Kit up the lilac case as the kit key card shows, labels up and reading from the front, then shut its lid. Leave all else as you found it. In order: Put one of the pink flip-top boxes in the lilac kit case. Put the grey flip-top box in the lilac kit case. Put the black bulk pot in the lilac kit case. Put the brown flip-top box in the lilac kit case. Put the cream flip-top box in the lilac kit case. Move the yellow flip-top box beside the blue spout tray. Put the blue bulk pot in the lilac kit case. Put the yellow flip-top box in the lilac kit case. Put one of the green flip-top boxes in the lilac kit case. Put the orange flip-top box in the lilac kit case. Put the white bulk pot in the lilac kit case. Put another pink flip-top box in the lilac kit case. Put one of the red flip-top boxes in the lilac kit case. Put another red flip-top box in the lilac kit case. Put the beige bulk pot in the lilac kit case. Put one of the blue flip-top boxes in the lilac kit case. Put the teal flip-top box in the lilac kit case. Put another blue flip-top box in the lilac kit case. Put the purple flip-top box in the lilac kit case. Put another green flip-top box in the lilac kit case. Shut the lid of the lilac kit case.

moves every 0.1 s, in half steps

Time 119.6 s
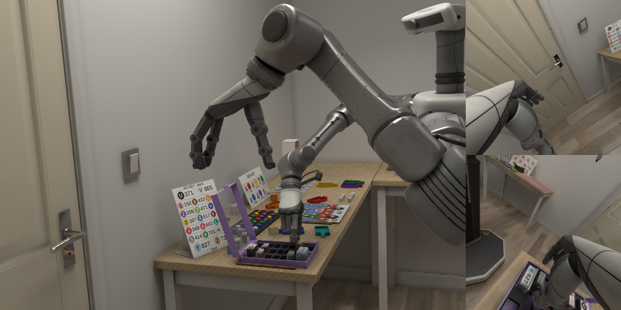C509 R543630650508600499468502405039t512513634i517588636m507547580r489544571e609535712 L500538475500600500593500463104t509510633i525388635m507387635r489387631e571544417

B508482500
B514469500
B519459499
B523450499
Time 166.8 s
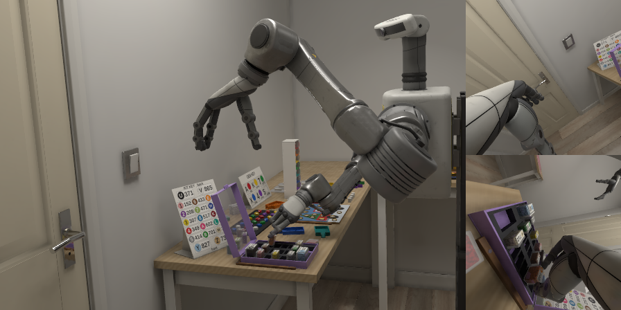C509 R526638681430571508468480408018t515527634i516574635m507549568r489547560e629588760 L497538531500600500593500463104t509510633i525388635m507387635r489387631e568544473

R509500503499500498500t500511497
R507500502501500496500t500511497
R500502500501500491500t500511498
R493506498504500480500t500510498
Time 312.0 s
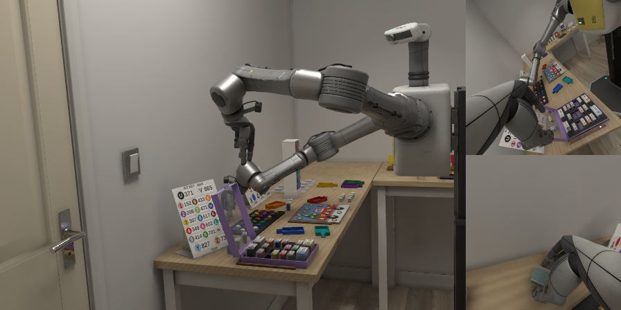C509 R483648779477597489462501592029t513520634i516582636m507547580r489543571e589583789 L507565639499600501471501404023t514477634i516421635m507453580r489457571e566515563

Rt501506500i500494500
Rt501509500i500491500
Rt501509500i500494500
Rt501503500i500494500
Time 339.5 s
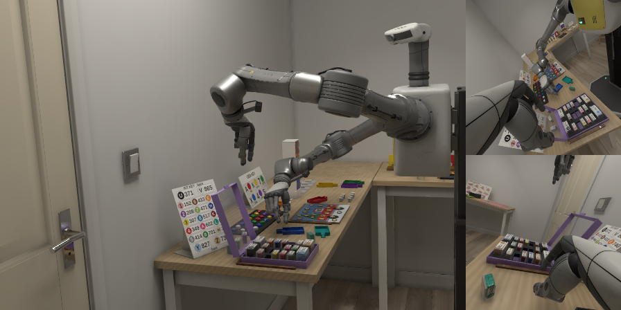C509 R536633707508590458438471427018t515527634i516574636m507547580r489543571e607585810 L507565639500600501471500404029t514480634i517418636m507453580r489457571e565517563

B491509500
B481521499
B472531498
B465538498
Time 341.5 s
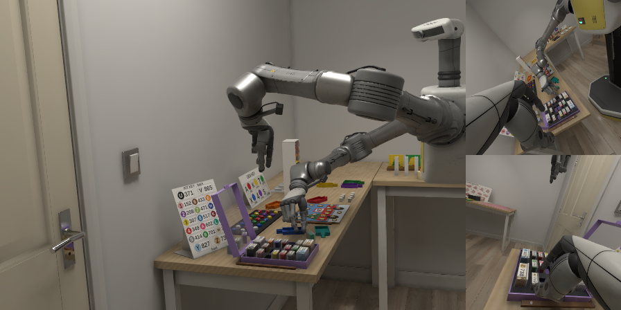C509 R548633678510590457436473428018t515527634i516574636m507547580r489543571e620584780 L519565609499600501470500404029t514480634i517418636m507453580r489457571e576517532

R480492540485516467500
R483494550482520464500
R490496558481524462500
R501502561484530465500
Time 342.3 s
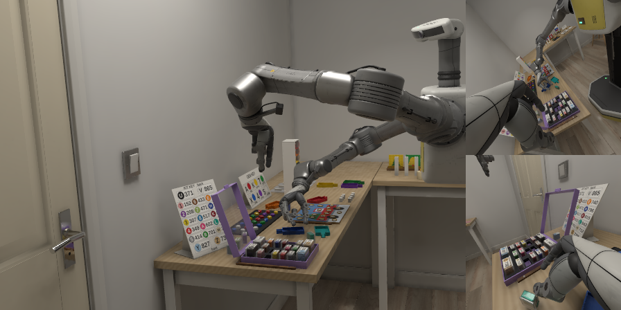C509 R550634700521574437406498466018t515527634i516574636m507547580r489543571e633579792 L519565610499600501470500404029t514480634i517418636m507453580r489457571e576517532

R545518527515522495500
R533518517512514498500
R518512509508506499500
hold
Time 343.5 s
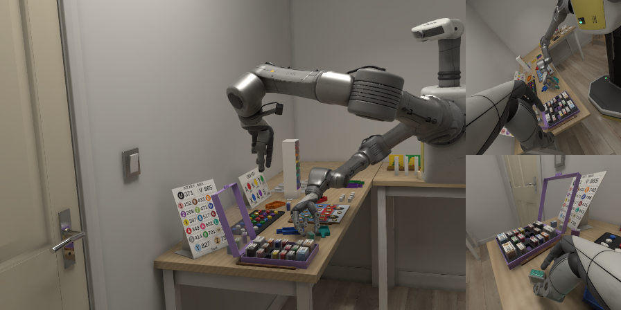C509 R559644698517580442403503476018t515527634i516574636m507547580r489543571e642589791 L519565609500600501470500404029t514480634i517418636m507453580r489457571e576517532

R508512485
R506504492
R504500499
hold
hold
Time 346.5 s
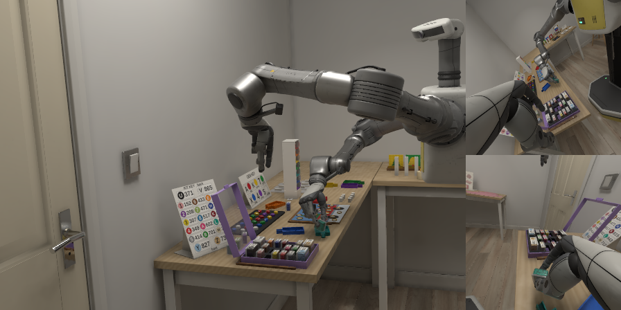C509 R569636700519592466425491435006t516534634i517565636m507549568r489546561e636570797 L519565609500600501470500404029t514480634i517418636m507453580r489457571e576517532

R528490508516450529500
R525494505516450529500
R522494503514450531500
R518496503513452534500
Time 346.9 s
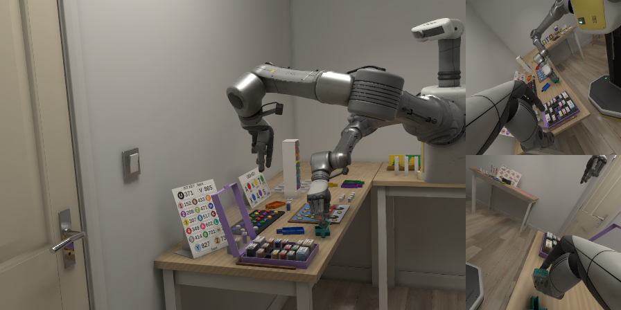C509 R573635702509598480452487413006t516534634i517565636m507549568r489546561e632560798 L519565609500600501470500404029t514480634i517418636m507453580r489457571e576517532

R516496503511452534500
R513498500509454535500
R510500499508454537500
R505500496504456539500
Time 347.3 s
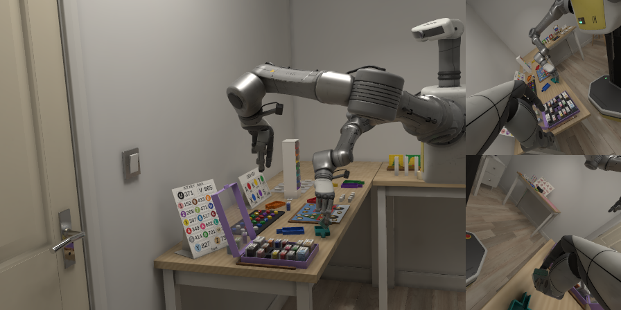C509 R574635702485598487493486401006t516534634i517565636m507549568r489546561e631556798 L519565610500600501470500404029t514480634i517418636m507453580r489457571e576517532

R501500496500456540500
R498502494499456540500
R495504491497458541500
R489506487495460542500
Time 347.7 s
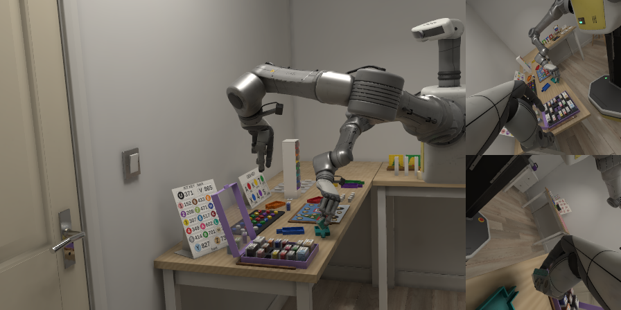C509 R572635700462590477528487405006t516534634i517565636m507549568r489546561e630555798 L519565609499600501470500404029t514480634i517418636m507453580r489457571e576517532

R485508486493460542500
R480510483488460542500
R476512478486462540500
R474512477485468537500
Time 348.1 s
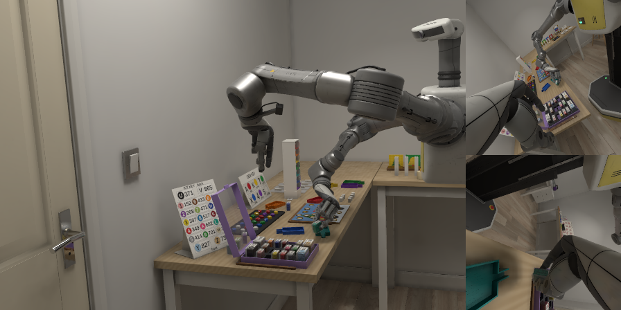C509 R566637695447573457556492418006t516534634i517565636m507549568r489546561e631565796 L519565610499600501470500404029t514480634i517418636m507453580r489457571e576517532

R474514477487474530500
R479518480489480523500
R484520484490486516500
R491514492495492510500
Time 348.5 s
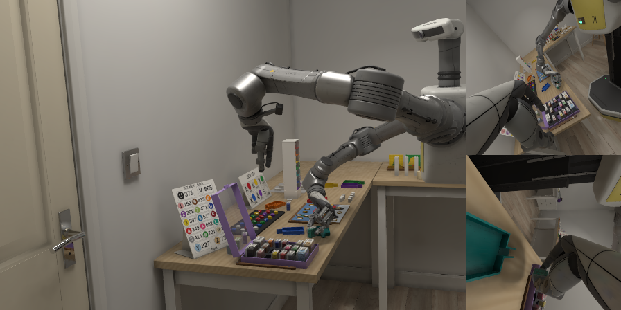C509 R561641690444561444568495427006t516534634i517565636m507549568r489546561e632579791 L519565609499600501470500404029t514480634i517418636m507453580r489457571e576517532

hold
hold
hold
R503512501
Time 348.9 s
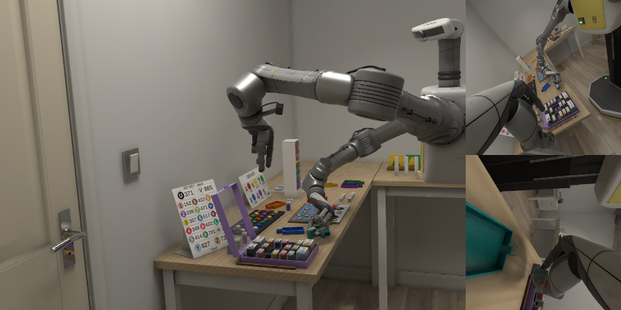C509 R561641690443560443568496427006t516534634i517565636m507549568r489546561e632581790 L519565609499600501470500404029t514480634i517418636m507453580r489457571e576517532

R503524501
R503526501e497514490
R502520499
R502514499
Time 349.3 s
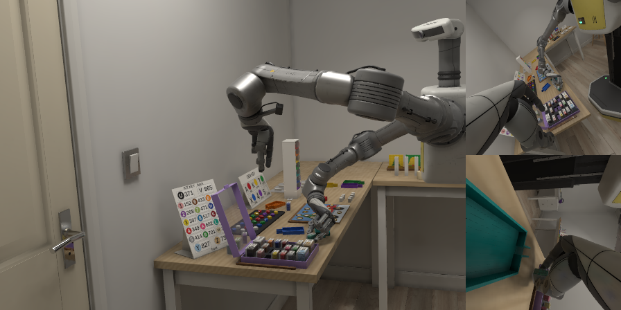C509 R561647690443560443568495427006t516534634i517565636m507549568r489546561e632584789 L519565610500600501470500404029t514480634i517418636m507453580r489457571e576517532

R504510501
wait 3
Rt501509498i501490497r500501500
R503498501t500503499i500497499r500501500
Rt500499500i500501500r500499500
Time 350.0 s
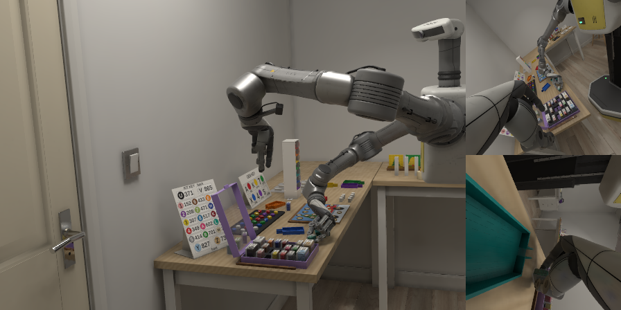C509 R561647690443560443568496427007t516534634i517565636m507549568r489547561e632584788 L519565609500600501470500404029t514480634i517418636m507453580r489457571e576517532

Rr500499500
R503496501t500499500i500501500
R503494501t500499500
R503490501t500497500i500503500
R502482499t499494500i500508500m500499503r500499503
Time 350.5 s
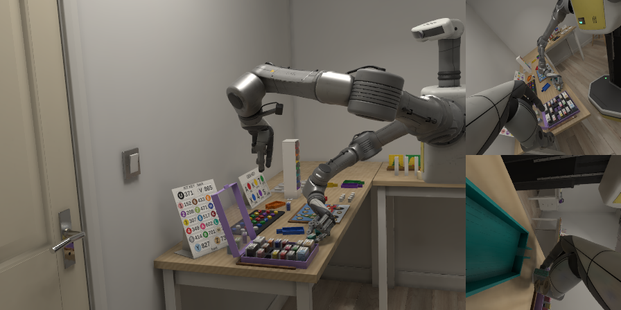C509 R561646690443560444568496427010t515532634i517568636m507549568r489546561e632584789 L519565610500600501470500404029t514480634i517418636m507453580r489457571e576517532

R502466499501502497500t499494500m500500505r500499506
R499452498504504494500t499497500m500499508r500498508
R496450493515514480500m500499508r500499506e454418509
R492456488527526466500m500498505r500499505e425384497
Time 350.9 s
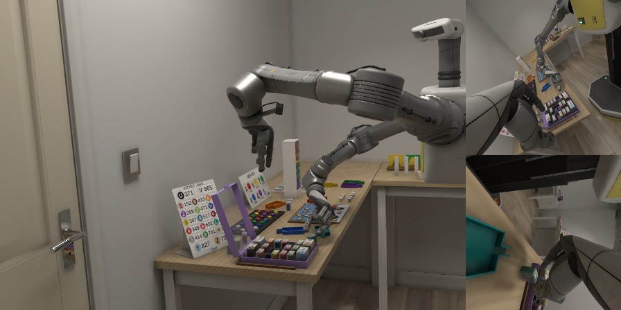C509 R560638690445567450564495423018t515527634i517575636m507547576r489544568e628574791 L519565610499600501470500404029t514480634i517418636m507453580r489457571e576517532

R487464485531534458500m500499504e415378479
R487474485527538455500m500500502
R487480487523542455500
R488486489519544456500m500501501
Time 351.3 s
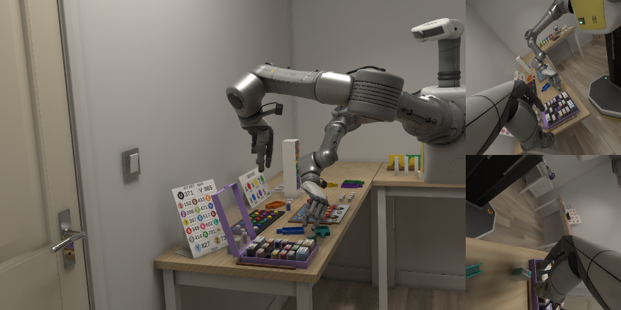C509 R557634688461589479539496408018t515527634i517575636m507546579r489543571e612551785 L518565609500600501470500404029t514480634i517418636m507453580r489457571e576517532

R487490494513548456500
R488494496510550459500
R488496496505554465500e478480478
R491500497503558470500
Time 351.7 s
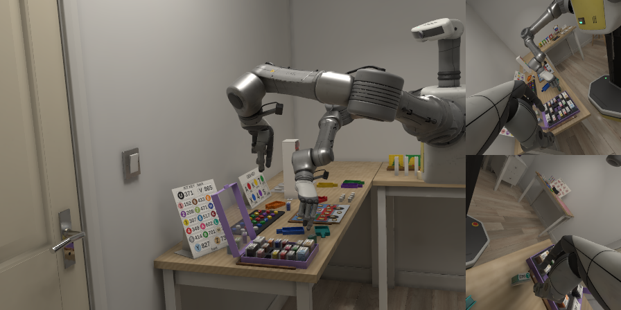C509 R555633687485599496502497400018t515527634i517575636m507547580r489543571e605545779 L519565610499600501470500404029t514480634i517418636m507453580r489457571e576517533

R496502499499562477500
R504504501498564488500
R511504501500562500500
R515506501505562509500
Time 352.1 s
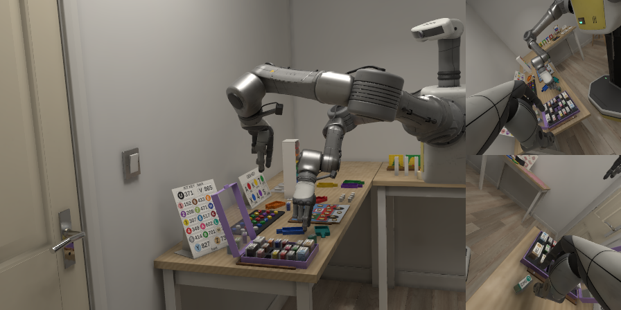C509 R555634687496600500463499407018t515527634i517575636m507547580r489543571e610556782 L519565609500600501470501404029t514480634i517418636m507453580r489457571e576517532

R517506501509556514500
R519506500512548517500
R519508500511536515500
R516510499510524511500
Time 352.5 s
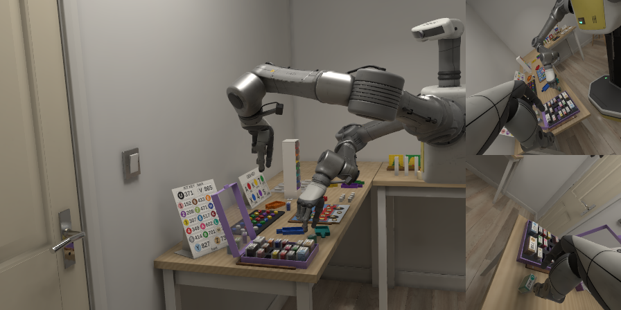C509 R558635687488599510431499427018t515527634i517575636m507547580r489543571e617576781 L519565609499600501470500404029t514480634i517418636m507453580r489457571e576517532

R511506501506512506500
hold
hold
hold
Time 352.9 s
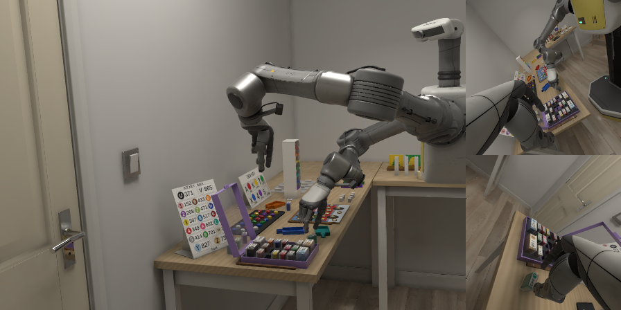C509 R559636688486598515426499433018t515527634i517575636m507547580r489543571e617579780 L519565610500600501470500404029t514480634i517418636m507453580r489457571e576517533

R506506504t500498500i500501499
R507512508t499495500i499505499
R506516506t499493500i500507500
R503516503t499494500
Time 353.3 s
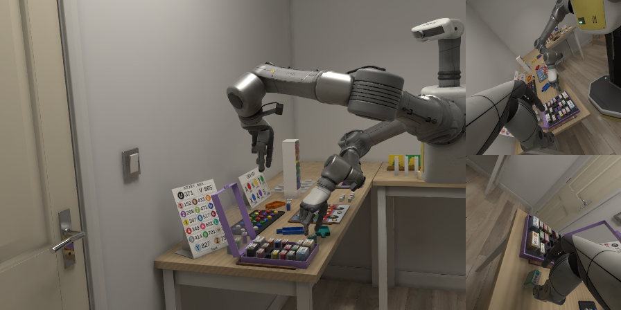C509 R560639689486598515426499433024t514523634i516579635m507547580r489543571e619581780 L519565610500600501470500404029t514480634i517418636m507453580r489457571e576517532

R503520501i500503500
R503520501
R503516501
R503512501
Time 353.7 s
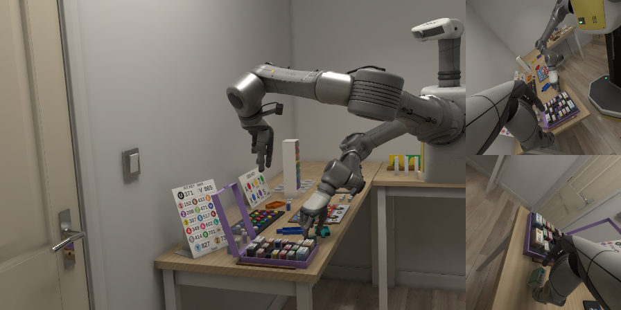C509 R560643689486598515426499433029t513519634i516582635m507547580r489543571e620584779 L519565609500600501470500404029t514480634i517418636m507453580r489457571e576517532

hold
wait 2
Rt501504500i500497500
Rt501506500i500494500
Ri500491500
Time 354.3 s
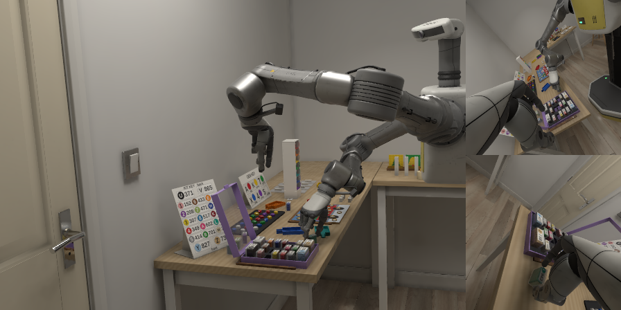C509 R560644689486598515426499433025t514522634i516580635m507547580r489543571e620584779 L519565609500600501470500404029t514480634i517418636m507453580r489457571e576517532

Rt501504500i500496500
Rt501503500i500496500
hold
Rt500501500i500499500
Rt500505499i501495499m500500499r500500499
Rt500510498i501490498m500500496r500500497
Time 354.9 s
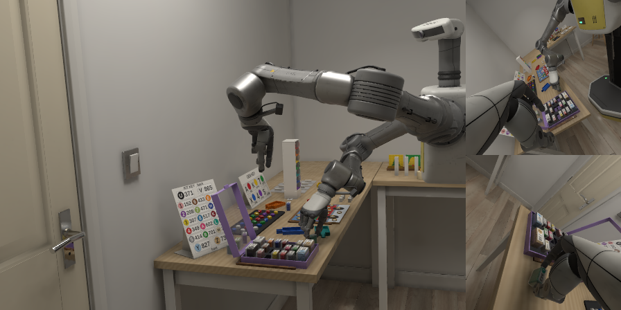C509 R560644689486598515426499433019t515526634i517575635m507547580r489543571e620584779 L519565609500600501470500404029t514480634i517418636m507453580r489457571e576517532

Rt501512497i502488497
R502494499t501512497i501488497m500500496r500500497
R502486499t501512497i501488497m500500497r500500497
R503474501t501512497m500500497r500500497
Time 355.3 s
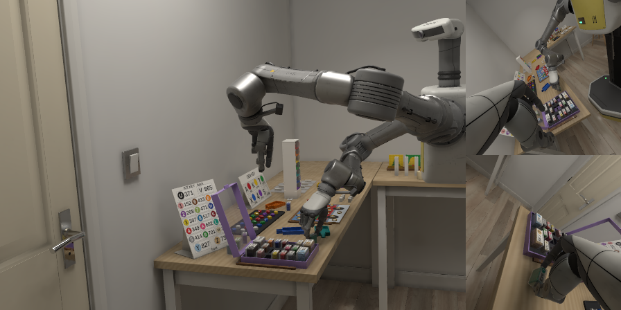C509 R560643688486598515426499433017t515527634i517573635m507547575r489543567e620584779 L519565610500600501470500404029t514480634i517418636m507453580r489457571e576517532

R503466501t501512497m500500497r500500497
R503470501t501512498m500500497r500501497
R503484501t501512498m500500497r500501497
R503494501500502500500t501512498m500500497r500501497
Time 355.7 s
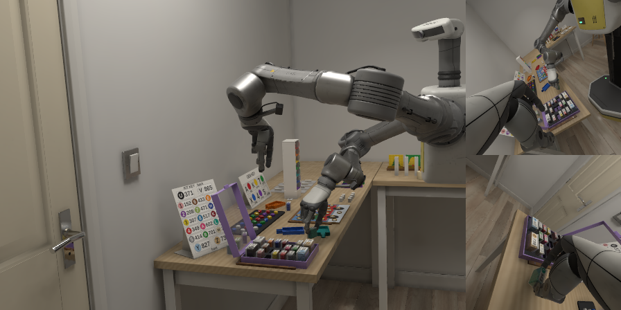C509 R560637689486598515426499433017t515527634i516573635m507547571r489544563e619581780 L519565609500600501470500404029t514480634i517418636m507453580r489457571e576517532

Rt501512497m500501497r500501498
Rt501512497
R497490497499494504500t501512497r500502499
R486476490501484510500t501512497m500501499
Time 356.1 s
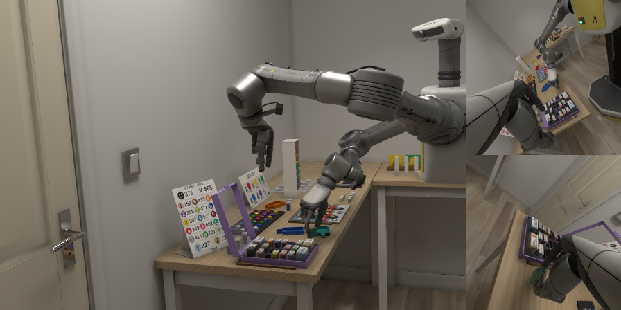C509 R559637688484598514426498432017t515527634i516573635m507548568r489545561e618581780 L519565609500600501470500404029t514480634i517418636m507453580r489457571e576517532

R471468476501472516500t501512497
R457468457499462521500t501512497e468468487
R450476449497458522500t501512497
R452484450498462520500t500512497
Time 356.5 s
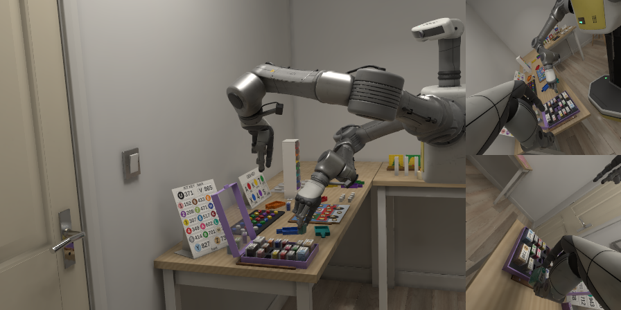C509 R550631680468594509446489416018t515527634i516573635m507549568r489546561e613575778 L519565609499600501470500404029t514480634i517418636m507453580r489457571e576517532

R462496460497470518500t500512497
R477508476497480511500t500512497
R490514489498488507500t500512497
Rt500512497
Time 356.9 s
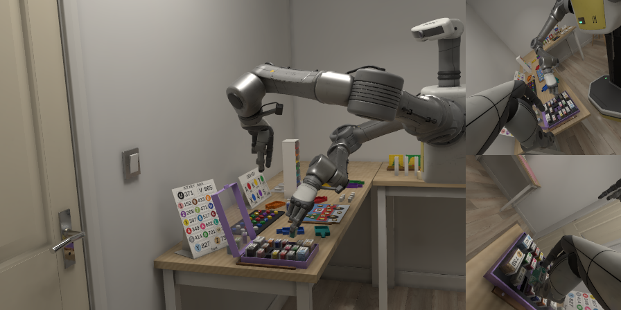C509 R543631674460592502461485409018t515527634i516573635m507549568r489546561e609575774 L519565609500600501470500404029t514480634i517418636m507453580r489457571e576517532

R502500499498498501500t500512497
R503498501t500512497
Rt500512497
Rt500512497
R501498504t500512497
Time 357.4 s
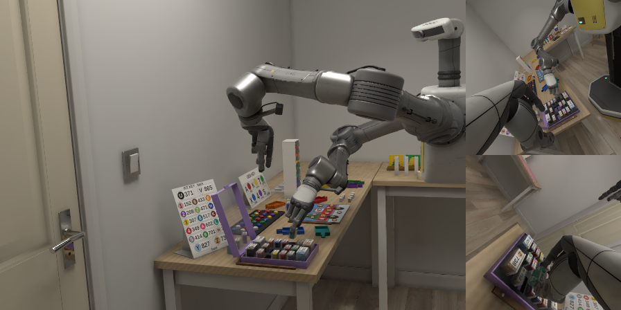C509 R543632673459591501463484409018t515527634i516573635m507549568r489546561e610575774 L519565609500600501470500404029t514480634i517418636m507453580r489457571e576517532

R500498506500502500500t500512497
R500506506t500512497
R501518504t500512497
R503524501t500512497
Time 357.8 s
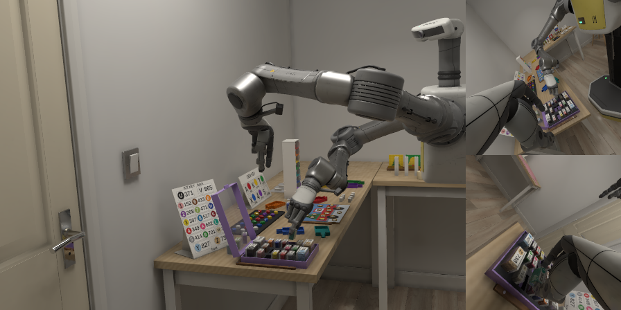C509 R543634674459591501462484409018t515527634i516573635m507549568r489546561e610576774 L519565609500600501470500404029t514480634i517418636m507453580r489457571e576517532

R503524501t500512497
R503518501t500512497
R502514499t500512497
R502510499t500512497
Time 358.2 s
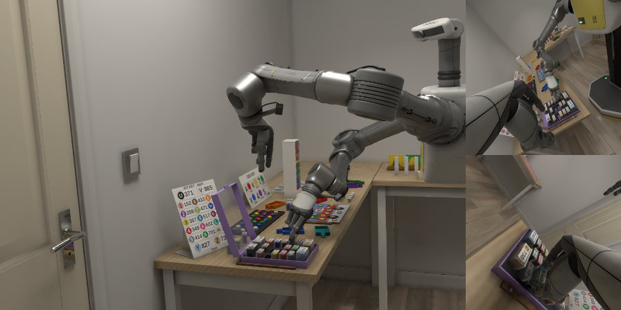C509 R542638674459591501462484409018t515527634i516573635m507549568r489546561e611580774 L519565610500600501470500404029t514480634i517418636m507453580r489457571e576517532

R503506501t500512497
R505502503t500512497
R509500503t500512497
R509500503t500512497
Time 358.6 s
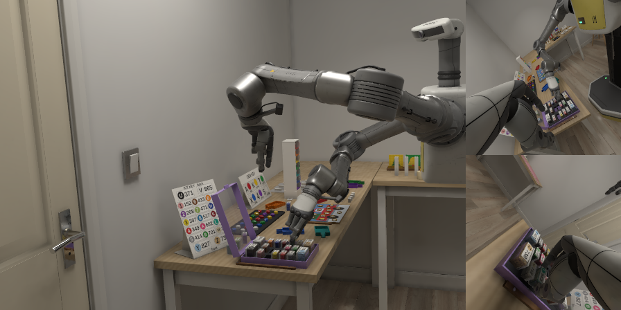C509 R543640675459591501462484409018t515527634i516573635m507549568r489546561e612581774 L519565609500600501470500404029t514480634i517418636m507453580r489457571e576517532

R505502503501500496500t499512497
R498506501504500486500t499511497
R491508499508500479500t499511498
R489510497508500474500t499511498i502487497
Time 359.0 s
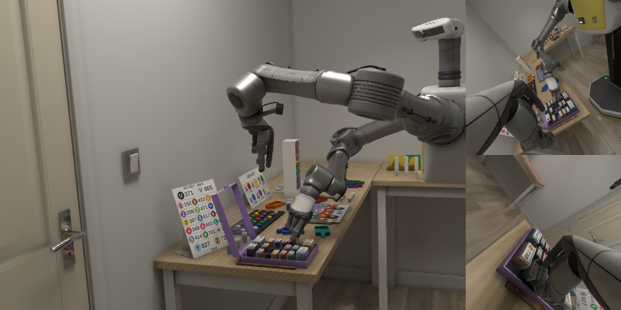C509 R543641674465594503461488409018t515528633i516574635m507549568r489546561e607575772 L519565609499600501470500404029t514480634i517418636m507453580r489457571e576517532

R487510498508500472500t499511498
R491506499506500479500t499511497
Rt499511497
R503498501t499511497
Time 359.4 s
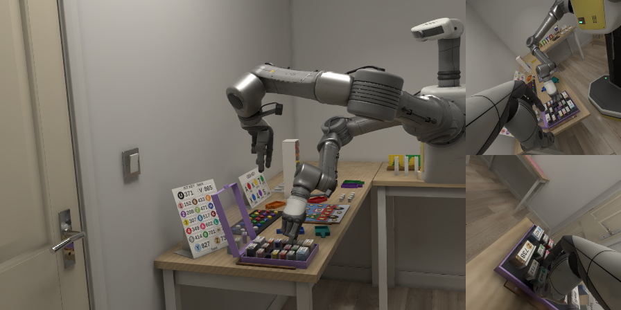C509 R541643674481598507460499408018t515527634i516573635m507549568r489546561e600564767 L518565609500600501470500404029t514480634i517418636m507453580r489457571e576517532

Rt499512497
Rt499511498
Rt500506499i501494499 Lt500497501i499503500
R502496499t500499500i500499500 Lt501496501i500505500
